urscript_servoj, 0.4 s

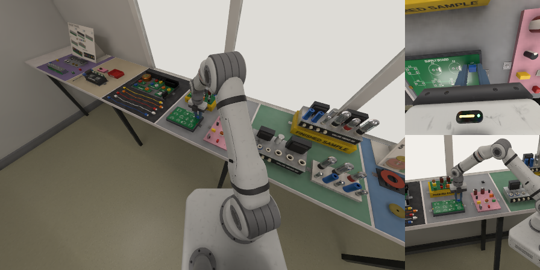R joints -17 44 88 0 47 47, 638 179 42, 0 0 -100, -49 -87 0, 22. Torso joints 521. Base. Head 0 53. Camera -2 150 682, 60 0 -80, 0 -100 0
servoj([-0.3020, 0.7752, 1.5420, -0.0068, 0.8213, 0.8151])
rq_move(203)
set_torso([0.521])
set_base([0.000, 0.000, 0.0000])
set_head([0.0003, 0.9242])

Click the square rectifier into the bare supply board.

servoj([-0.2794, 0.7305, 1.5345, -0.0060, 0.8744, 0.7872])
set_base([0.000, 0.000, 0.0002])
